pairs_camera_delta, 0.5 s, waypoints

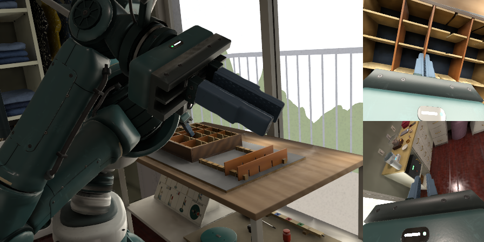R 76 -7 321, 80 49 -36, -59 49 -64, 15. L 43 57 1571, 50 75 43, 52 14 -84, 2. Base. Camera 479, -11 -97 -23

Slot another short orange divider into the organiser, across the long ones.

R: position x=+0 y=+0 z=+0 | L: position x=+1 y=+12 z=+2 rotation rx=+0.0 ry=+0.0 rz=-0.1 grip=-2 | base forward=+0 left=+0 turn_left=+0.0
